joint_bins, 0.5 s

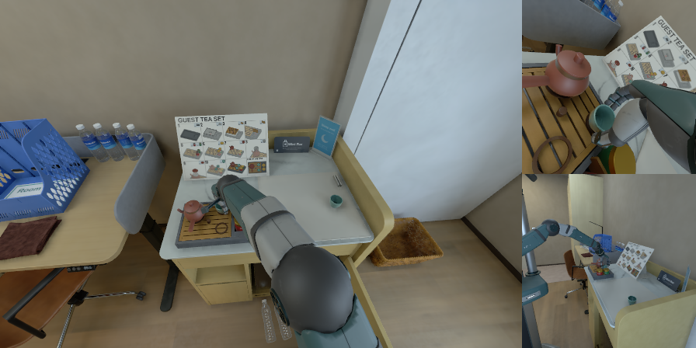R joints -88 48 71 24 0, 76 718 73, 0 0 -100, 4 100 0, 58, tips 15 10 125, 24 83 125, 7 83 125. Torso joints 630. Base. Head 60 45. Camera -19 244 695, 35 62 -70, 87 -50 0

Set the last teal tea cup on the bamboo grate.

145 107 149 128 126 163 129 127 128 128 129 128 128 130 128 128 128 128 128 128 128
